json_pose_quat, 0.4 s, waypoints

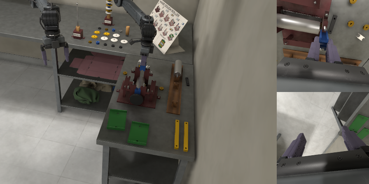R 283 -321 312, 17 -4 -98, 21 98 0, 94. L 357 191 180, -1 0 -100, -69 72 0, 20. Base. Camera 1394 -779 1084, -57 53 -62, 61 78 10
{"right": {"position": [0.283, -0.321, 0.312], "rotation": [0.087, 0.104, 0.991, -0.009], "gripper": 0.094}, "left": {"position": [0.357, 0.191, 0.180], "rotation": [0.004, 0.373, -0.928, 0.001], "gripper": 0.020}, "base": [0.000, 0.000, 0.000]}

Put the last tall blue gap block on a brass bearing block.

{"left": {"position": [0.356, 0.190, 0.139], "rotation": [0.003, 0.373, -0.928, 0.001], "gripper": 0.000}}
